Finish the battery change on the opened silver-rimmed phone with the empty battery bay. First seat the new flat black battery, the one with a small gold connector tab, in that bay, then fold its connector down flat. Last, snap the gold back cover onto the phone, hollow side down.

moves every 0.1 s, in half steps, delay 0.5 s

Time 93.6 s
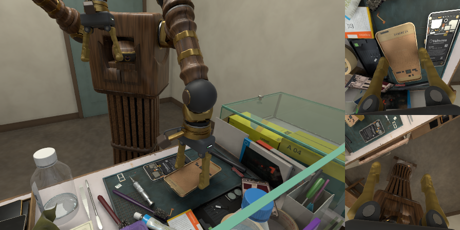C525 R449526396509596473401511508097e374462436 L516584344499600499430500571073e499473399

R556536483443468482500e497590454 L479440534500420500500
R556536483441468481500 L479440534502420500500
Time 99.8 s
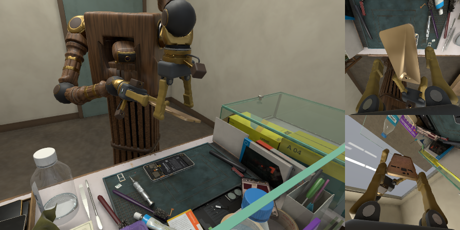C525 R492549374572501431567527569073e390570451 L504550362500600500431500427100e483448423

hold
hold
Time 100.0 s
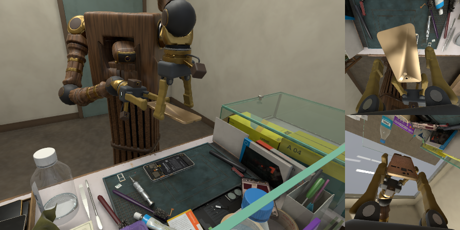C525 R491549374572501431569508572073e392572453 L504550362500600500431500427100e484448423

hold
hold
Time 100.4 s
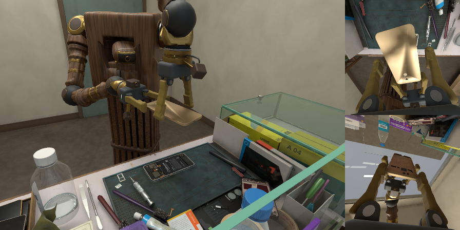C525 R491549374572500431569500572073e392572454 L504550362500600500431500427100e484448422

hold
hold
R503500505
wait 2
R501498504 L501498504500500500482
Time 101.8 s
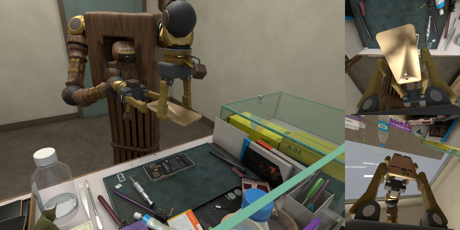C525 R491549374572500431569500572073e392572454 L504550362500600500431500427082e484448422

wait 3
L501498504
L501498504498500501493
L501498504498500501504
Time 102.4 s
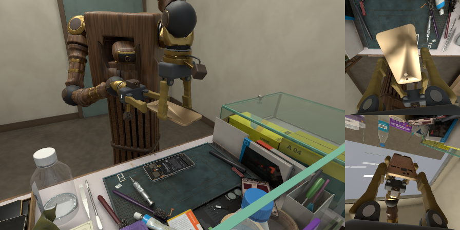C525 R491549374572500431569500572073e392572454 L504550362500600500431500427079e484448422

hold
hold
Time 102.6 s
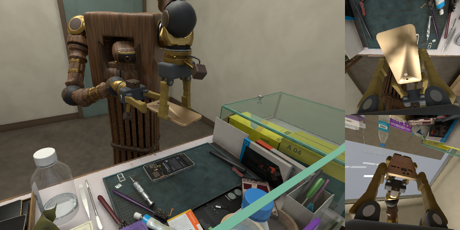C525 R491549374572500431569500572073e392572454 L504550362500600500431501427073e484448422

hold
L500498502500500500500
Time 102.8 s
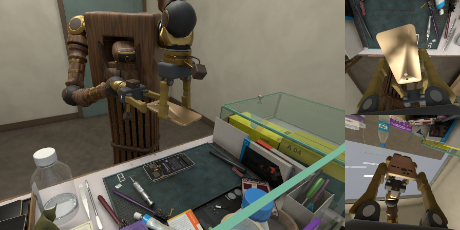C525 R491549374572500431569500572073e392572454 L504550362500600500431501427073e484448422

hold
hold
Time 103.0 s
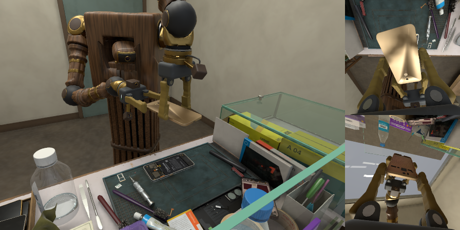C525 R491549374572500431569500572073e392572454 L504550362500600500431500427073e484448422

hold
R503500505500500500522 L501498504
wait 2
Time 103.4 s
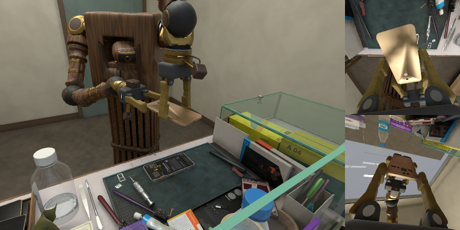C525 R491549374572500431569500572073e392572454 L504550362500600500431500427073e484448422

hold
hold
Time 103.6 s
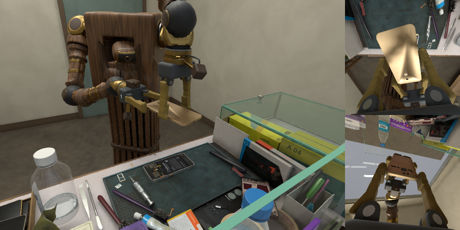C525 R491549374572500431569500572073e392572454 L504550362500600500431500427073e484448422

hold
R485498519 L501518502
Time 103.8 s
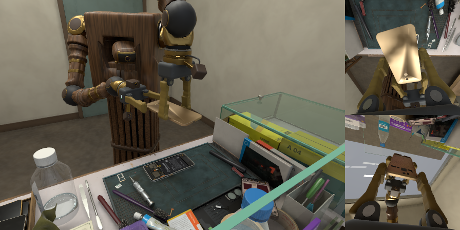C525 R491549374572500431569500572082e393572454 L504550362500600500431500427073e484448422

R466498537 L501538502498498500500
R445500559 L501552504498492500500
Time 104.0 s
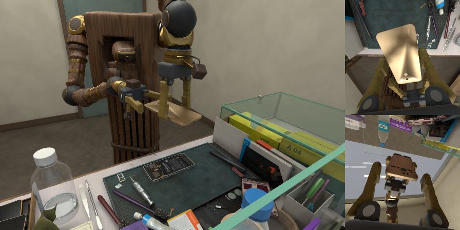C525 R492549374572500430570500572095e393573454 L504550362500600500431500427073e484448422

R429500573 L501554506498484500500
R420500583 L502554509498462500500
R420498583 L502556511498438500500
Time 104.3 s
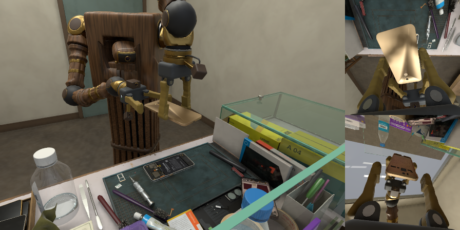C525 R491549375572500430570500572095e392573454 L504551362500600500431500427073e484448422

R433498572 L503558511498420500500
R449500556 L503558513498410500500e479562458
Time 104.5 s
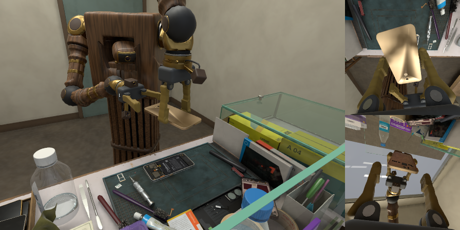C525 R488549377572501430570500572095e390573455 L504554362500600500432500427073e484449421

R471500534 L503560513498406500500e481562458
R487500519 L503558513498404500500e490560458
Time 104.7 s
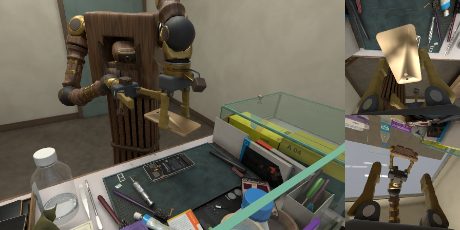C525 R480549385572501430570500572095e381576462 L504560362500600500438500421073e484452418

L503556511498408500500e491560461
L503556511498414500500
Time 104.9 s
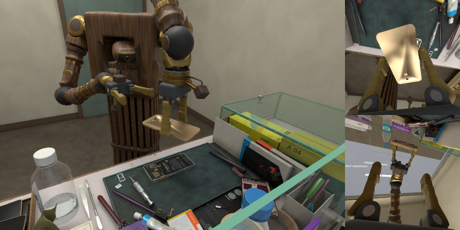C525 R474549391572501430570500572095e375577467 L504565363501600499456500410073e482455416

L503566511500430502500
L502576511500446502500
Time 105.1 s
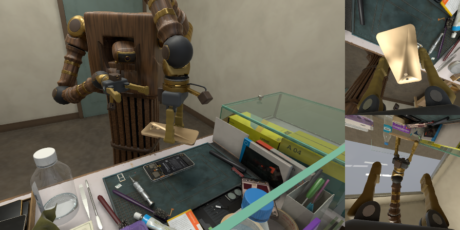C525 R470550395572501430570500572095e371578470 L505570364501600499482500402073e481458414

L502576509500458500500
L502566507498468500500
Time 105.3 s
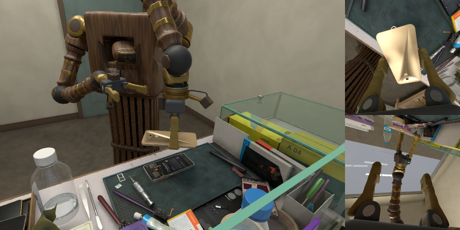C525 R470549395572500430570500572095e371578470 L505575364502600500509499400073e480461412

L503544505498480500500
hold
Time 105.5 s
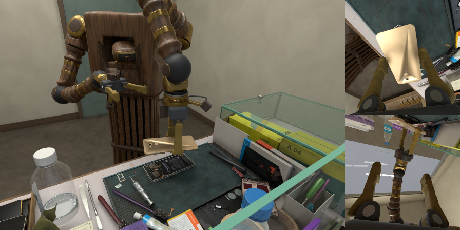C525 R470549395572500430570500572095e371578470 L505578365502600500526499404073e480463411

L501506504
hold
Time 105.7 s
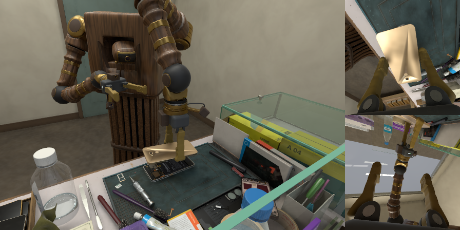C525 R470549395572501430570500572095e371578470 L505587366501600501543500410073e480469406

hold
hold
